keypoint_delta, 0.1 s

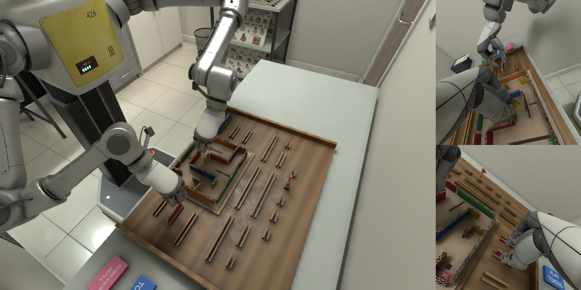R -147 610 333, 0 100 1, 87 0 -50, 7, tips 16 34 134, 17 67 135, 7 47 79, -11 43 71. L -72 595 508, -13 99 8, 32 -3 95, 0, tips 17 -41 134, 18 -57 136, 7 -48 68, -11 -46 60. Base. Camera 698, -2 76 65, 100 3 0

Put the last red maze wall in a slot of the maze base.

R494508476501500499501500499t499500500i500500500m500500501r500500499 L469501503500499503494498505t501488496i502512496m500501500r500500500 B500500500
